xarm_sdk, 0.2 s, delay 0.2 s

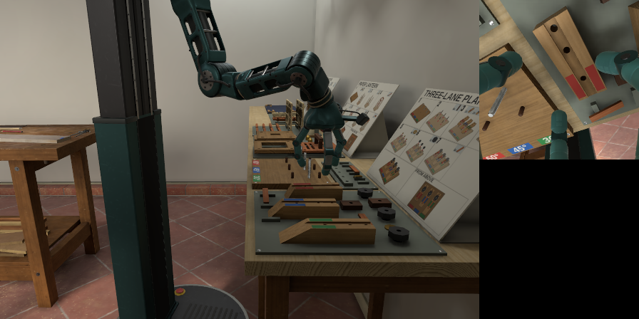R 477 -133 85, -1 0 -100, -74 -67 0, 77, tips 0 -47 153, 41 23 152, -41 23 153. Base. Camera 449 -965 321, -21 94 -26, 98 21 -1
arm.set_servo_cartesian([476.8, -133.4, 85.3, 179.9, 0.4, -47.9])
arm.set_gripper_position(446)
arm.move_thumb(0.0, -47.3, 152.6)
arm.move_index(40.7, 23.5, 152.3)
arm.move_middle(-40.6, 23.4, 152.6)
base.move(0.0, 0.0, 0.0)

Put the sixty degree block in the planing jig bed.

arm.set_servo_cartesian([477.4, -134.5, 67.6, 180.0, -0.1, -47.9])
arm.set_gripper_position(448)
arm.move_thumb(0.0, -47.0, 152.6)
arm.move_index(41.8, 23.6, 152.3)
arm.move_middle(-40.6, 23.9, 152.7)
base.move(0.1, 0.0, 0.0)
